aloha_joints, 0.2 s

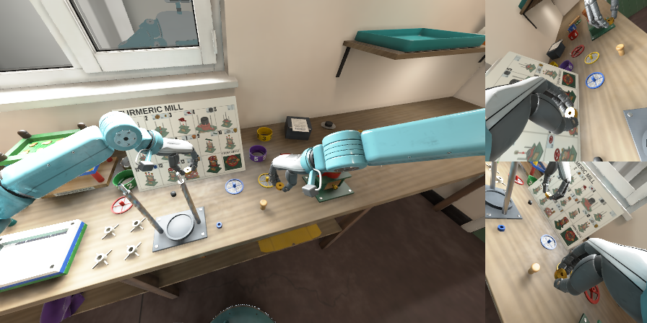R joints 121 43 -126 123 58 -38 58, 471 -116 119, 0 0 -100, 78 63 0, 18, tips 15 28 125, 24 62 126, 6 62 125. L joints 70 51 -60 107 71 -64 4, 532 185 122, 1 0 -100, -71 71 0, 19, tips 15 -28 124, 24 -62 125, 6 -62 125. Torso joints 266. Base. Head 0 45. Camera 167 0 523, 71 0 -71, 0 -100 0
[1.214, 0.890, -1.045, 1.859, 1.240, -1.113, 0.078, 0.19, 0.015, -0.028, 0.124, 0.024, -0.062, 0.125, 0.006, -0.062, 0.125, 2.107, 0.746, -2.198, 2.143, 1.016, -0.661, 1.011, 0.19, 0.015, 0.028, 0.125, 0.024, 0.062, 0.126, 0.006, 0.062, 0.125, 0.266, 0.000, 0.000, 0.000, 0.001, 0.785]

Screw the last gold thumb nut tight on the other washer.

[1.245, 0.874, -1.027, 1.929, 1.132, -1.204, 0.323, 0.04, 0.015, -0.037, 0.122, 0.023, -0.058, 0.124, 0.006, -0.057, 0.123, 2.154, 0.869, -2.187, 2.025, 1.470, -0.583, 0.352, 0.04, 0.017, 0.037, 0.122, 0.023, 0.056, 0.124, 0.006, 0.059, 0.124, 0.267, 0.000, 0.000, 0.000, 0.001, 0.785]
